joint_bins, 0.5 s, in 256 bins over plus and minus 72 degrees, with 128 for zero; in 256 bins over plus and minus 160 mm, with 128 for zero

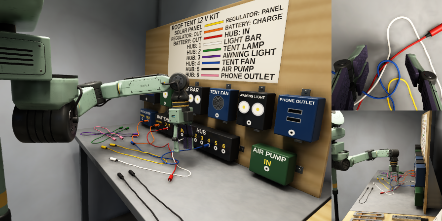R joints -64 94 78 114 -103 -92 32, 671 21 89, 2 -14 -99, -99 -12 0, 54. Torso joints 619. Base. Camera 176 -541 350, 58 80 -16, 81 -58 5

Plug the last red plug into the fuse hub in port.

131 123 126 136 126 119 179 114 128 128 128 128
